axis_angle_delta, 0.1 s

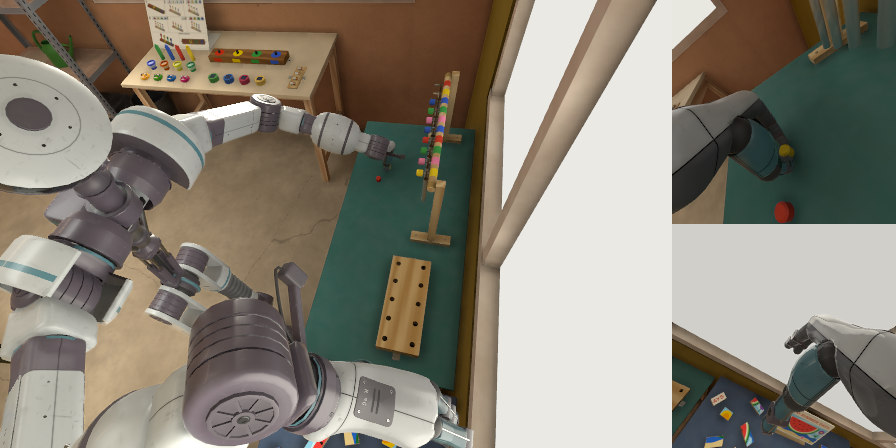R 710 -264 745, 0 0 -100, 100 0 0, 119, tips 21 -14 152, 30 130 154, 6 130 155. L 509 766 22, 0 0 -100, 1 -100 0, 9, tips 21 -38 153, 23 -79 155, 9 -54 93. Base. Camera 717 -313 1253, -24 50 -83, 96 26 -13

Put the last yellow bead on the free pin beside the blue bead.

right position: 0.0 0.0 0.0; thumb: 0.0 0.0 0.0
left position: 0.0 0.0 0.1; rotation: 0.95 -0.15 0.28 0.1; gripper: 0.5; thumb: 0.0 -0.3 0.0; index: 0.0 0.4 0.0; middle: 0.0 0.0 0.0
base: 0.0 0.0 0.0
